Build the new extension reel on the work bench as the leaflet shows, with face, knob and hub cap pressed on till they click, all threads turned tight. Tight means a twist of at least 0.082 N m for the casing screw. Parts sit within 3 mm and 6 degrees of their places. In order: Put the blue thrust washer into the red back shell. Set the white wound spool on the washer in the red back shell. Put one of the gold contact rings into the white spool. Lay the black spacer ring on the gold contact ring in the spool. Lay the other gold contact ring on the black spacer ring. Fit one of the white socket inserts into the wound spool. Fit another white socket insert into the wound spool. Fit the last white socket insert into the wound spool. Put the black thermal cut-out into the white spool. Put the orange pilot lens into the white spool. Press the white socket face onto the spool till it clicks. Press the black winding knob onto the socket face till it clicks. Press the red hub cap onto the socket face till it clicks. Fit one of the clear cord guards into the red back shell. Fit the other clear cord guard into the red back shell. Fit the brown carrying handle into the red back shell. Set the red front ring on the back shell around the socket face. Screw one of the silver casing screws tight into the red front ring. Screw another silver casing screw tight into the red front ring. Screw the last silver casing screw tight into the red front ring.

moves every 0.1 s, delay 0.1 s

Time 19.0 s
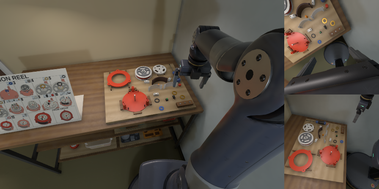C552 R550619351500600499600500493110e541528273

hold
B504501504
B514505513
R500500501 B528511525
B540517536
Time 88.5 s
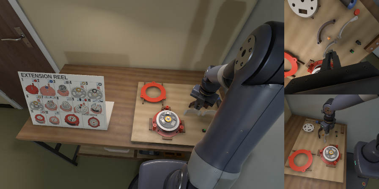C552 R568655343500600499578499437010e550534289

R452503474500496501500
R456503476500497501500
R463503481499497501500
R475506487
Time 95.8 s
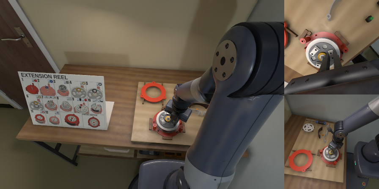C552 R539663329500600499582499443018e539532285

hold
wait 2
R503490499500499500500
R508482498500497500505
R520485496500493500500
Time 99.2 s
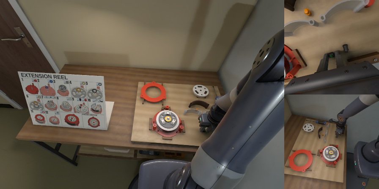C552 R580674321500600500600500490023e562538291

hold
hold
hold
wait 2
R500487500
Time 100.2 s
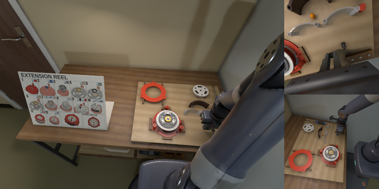C552 R580664321500600500599500489012e556533284

R464483510500510501500
R454493513500512500500
R448498516500513500500
R446500516500514501500
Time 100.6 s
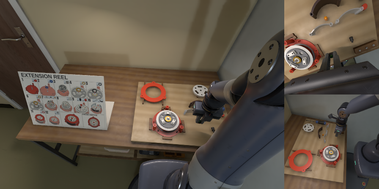C552 R566655325501600500597499477012e547530277

R446501516500515501500
R446501516500515501500
R447501516500514501500
R454502514500512501500
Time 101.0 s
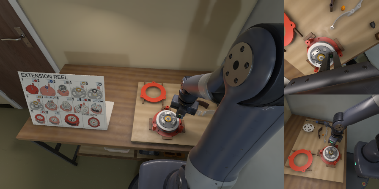C552 R542655333501600499590499456012e539530280

R464505510500509501500
R478511507500506501500
R489516503500503501500
R496513501
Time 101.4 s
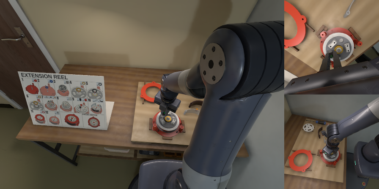C552 R527658337501600499583499444012e534532286

R500508500
R501503500
hold
hold
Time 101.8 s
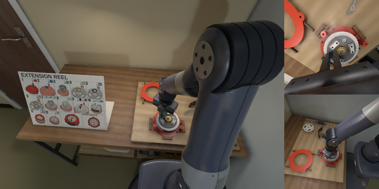C552 R526662338500600499582499443012e533534290

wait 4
R501501500
R501503500
R500504500500501500500
R500504499
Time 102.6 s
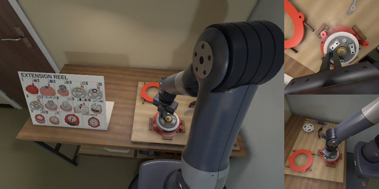C552 R526662338500600499582499443012e533534291

R500503499
R501503499
hold
hold
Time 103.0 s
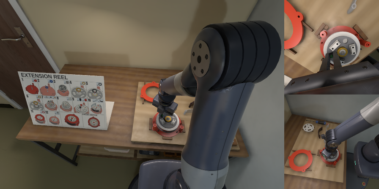C552 R525664338500600499582499443012e532535292

hold
R500500500
R500500500500500500510
R500500500500500500504
R500498500
R502489500500499500500
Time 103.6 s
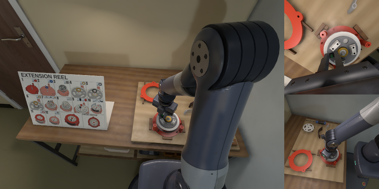C552 R525664338500600499582499442022e532535292

R506480501500498500500
R518482504501495500500
R531489508501492500500
R543495512500488500500
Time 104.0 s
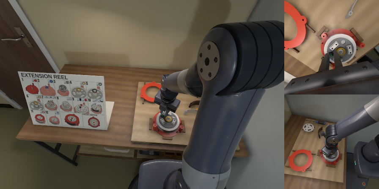C552 R529658339500600500584499446016e535533287

R551498515500485500500
R555500515500485500500
R556500515500485500500
R555500515500484499500
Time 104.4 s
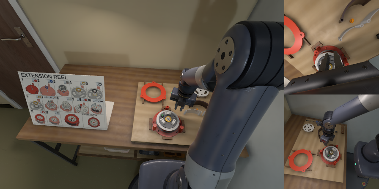C552 R550657345499600500593500464016e543534290

R553500515500485499500
R547502513500487499500
R537505510500489499500
R522511506501493499500
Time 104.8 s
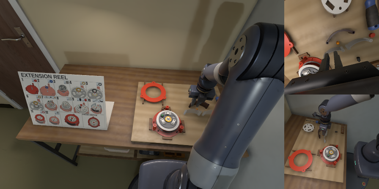C552 R572657351499600499599501485016e553538296

R510516503
R504514501500499500500
R501508499
R500503499
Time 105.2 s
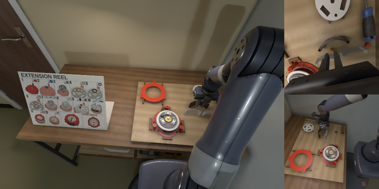C552 R578663353499600499600500492016e557542301

hold
hold
hold
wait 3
R500508500
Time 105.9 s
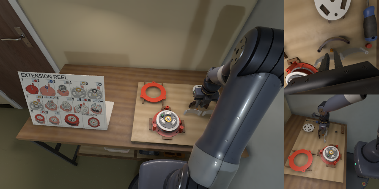C552 R578664353500600499600500492016e557542301

R500516500
R500517499
R500513499
R500508499
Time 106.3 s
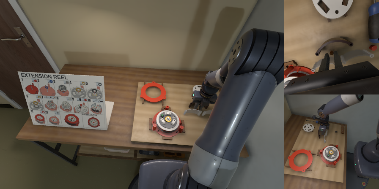C552 R578670353499600499600500492016e559544304

R500505499
hold
hold
R500499500500500500483
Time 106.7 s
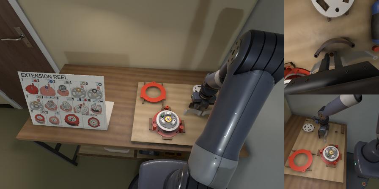C552 R578672353499600499600500492016e559546306

hold
hold
hold
hold
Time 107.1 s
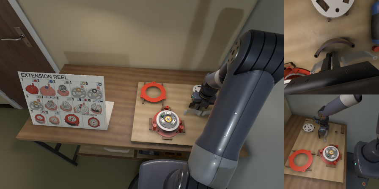C552 R578672353500600499600500492008e559546306

hold
R500489499
R500477499
R497467498500499500500
R492465495500497500500
R480473490500492500500
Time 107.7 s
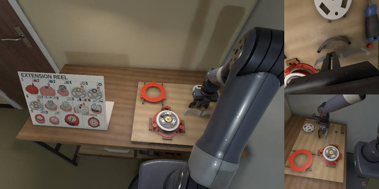C552 R578664353500600499600500492008e557541301

R468484485500487500500
R459493482500484500500
R455498480500483500500
R454500480500482500500
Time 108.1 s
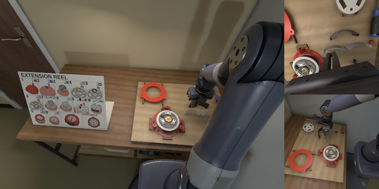C552 R565655347500600500600500510008e549535291

R456500480500482500500
R462500483500484501500
R470501486500488501500
R481507491499493501500
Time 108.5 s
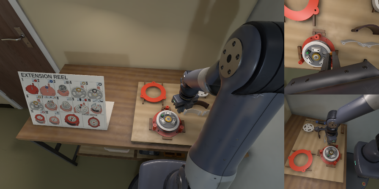C552 R546655339501600500594499535008e541532285

R490512495499496500500
R497511498500498500500
R500507499
hold
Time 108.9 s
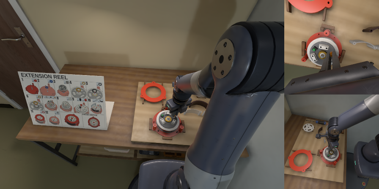C552 R541659336501600499590500543008e539532287

hold
hold
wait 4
R500501500
R500503500
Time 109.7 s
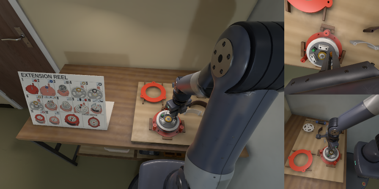C552 R541660337501600499590500543008e539533287

R501504500
R501504500
R501503499
R500503499
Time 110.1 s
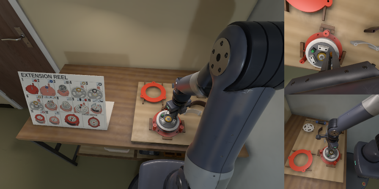C552 R541662337500600499590500543008e539533289

hold
hold
hold
R501499500500500500510
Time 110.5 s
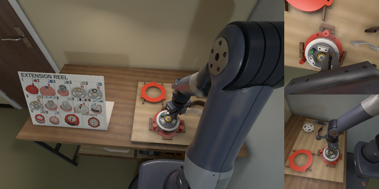C552 R541663337501600499590500543008e539534290

R501500500500500500506
hold
hold
R501494500
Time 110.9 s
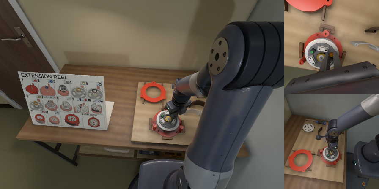C552 R541663337501600499590500543014e539534290

R503485502
R511483510
R521489520
R531496531500500500540
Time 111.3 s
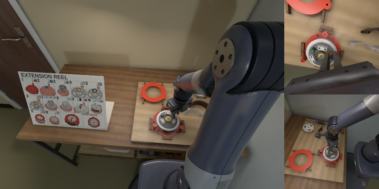C552 R543658339501600500590500543014e540532287

R539499538500500500540
R543500541500500500540
R544500543500500500540
R543500543501500500540
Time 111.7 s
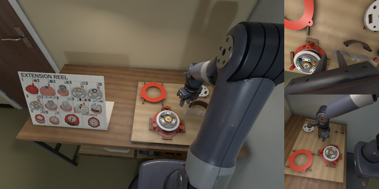C552 R559657354500600499590500543037e547538297

R544499543501500500540
R543499541500500499540
R543500542500500499540
R539502538501500500536
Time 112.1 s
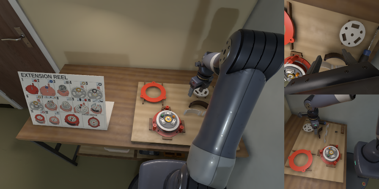C552 R577657373500600499590501543073e556547309

R533504532
R523508522
R511515511
R504516504
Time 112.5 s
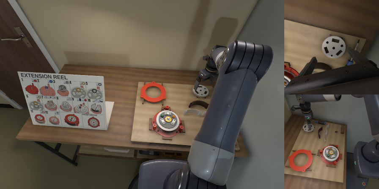C552 R592659387499600499590501543109e564559319

R501511501
R500505500
hold
hold
